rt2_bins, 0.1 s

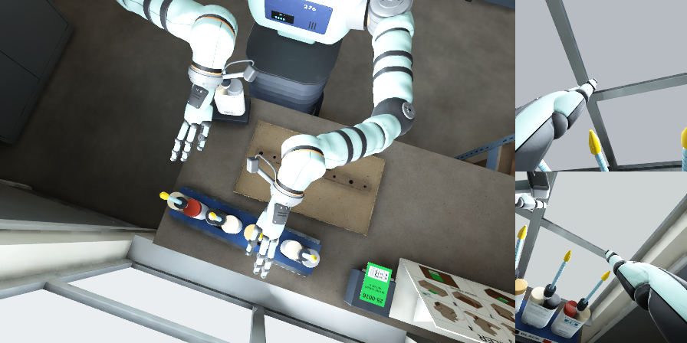R 552 -80 442, 23 18 -95, 93 -33 16, 24, tips 46 87 62, 22 118 85, 3 129 86. L 718 75 404, 34 -43 -84, -91 -38 -17, 25, tips 46 -87 62, 23 -121 81, 4 -128 86. Base. Camera 721 90 1061, -20 -7 -98, -31 95 0

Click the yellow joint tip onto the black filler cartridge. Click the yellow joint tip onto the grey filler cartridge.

0 145 135 121 121 119 144 181 128 128 128 128 128 128 128 128 128 132 141 125 145 122 123 176 128 128 128 128 128 128 128 128 128 128 128 128
